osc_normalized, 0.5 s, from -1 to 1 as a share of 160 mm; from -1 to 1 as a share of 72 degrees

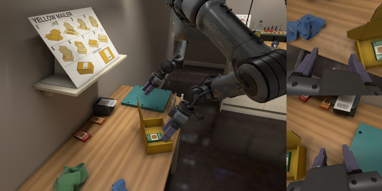R 224 -115 991, 63 21 -75, 33 -94 2, 40. L 106 330 1038, 53 17 -83, -9 -96 -26, 75. Base. Camera 147 919 1569, 8 -86 -51, -100 -9 0

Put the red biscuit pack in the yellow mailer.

[0.000, 0.000, 0.000, 0.000, 0.000, 0.000, 0.15, 0.485, 0.518, 0.130, 0.060, -0.019, -0.162, -0.59, 0.000, 0.000, 0.000]
